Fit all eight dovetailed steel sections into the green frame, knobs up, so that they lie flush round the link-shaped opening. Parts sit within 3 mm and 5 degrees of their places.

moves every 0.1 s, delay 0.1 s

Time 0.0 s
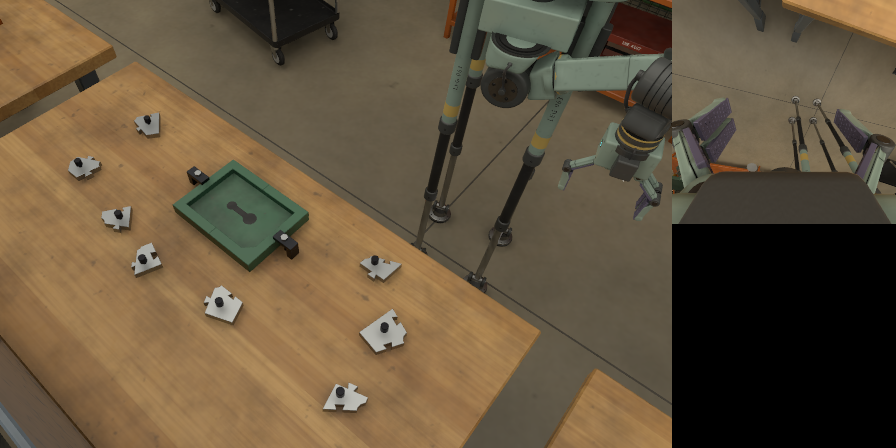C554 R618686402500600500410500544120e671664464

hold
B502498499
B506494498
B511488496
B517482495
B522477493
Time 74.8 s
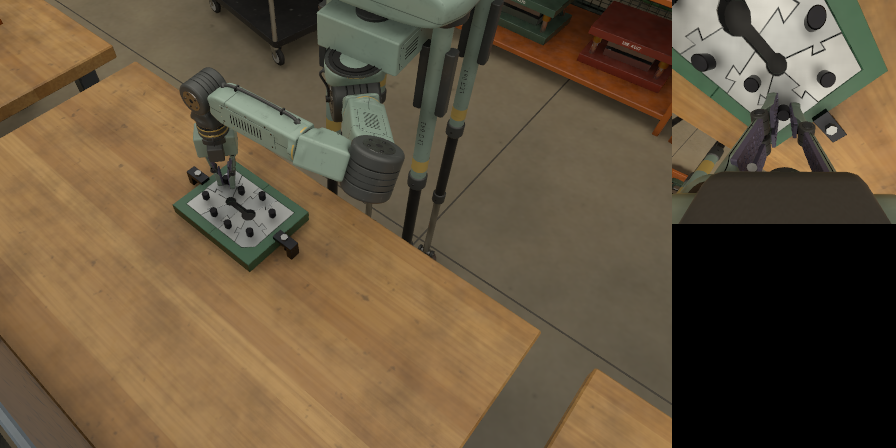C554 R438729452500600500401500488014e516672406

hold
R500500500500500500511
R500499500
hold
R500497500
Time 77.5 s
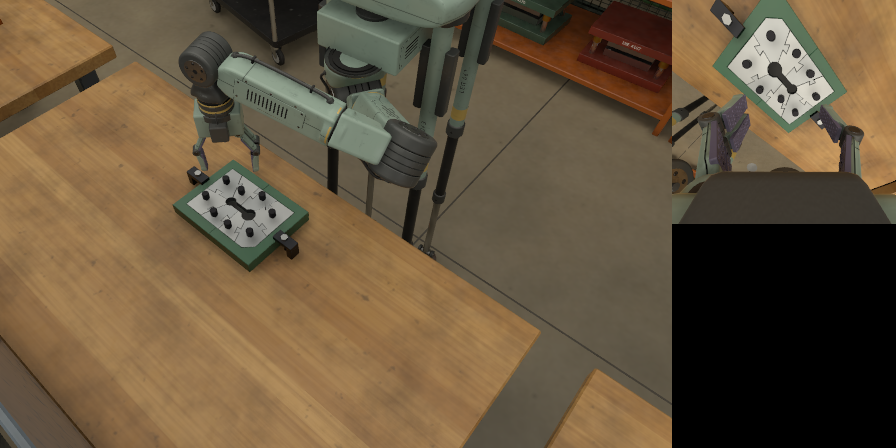C554 R447700437500600500401500488090e529666410

hold
hold
hold
hold
hold
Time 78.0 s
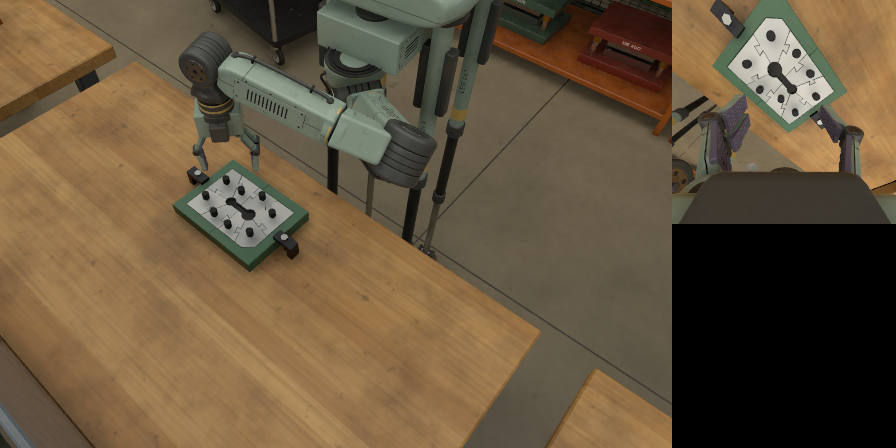C554 R447700437500600500401500488090e529666410

done
